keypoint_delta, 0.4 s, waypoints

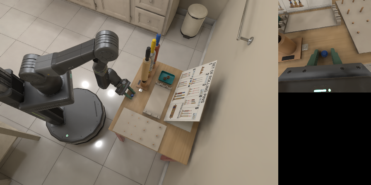R -7 1076 426, 66 67 -35, -47 0 -88, 38. Base. Camera 1092, 4 92 38, 100 -4 0

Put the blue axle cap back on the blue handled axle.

R501501500481500467517499534 B500500500
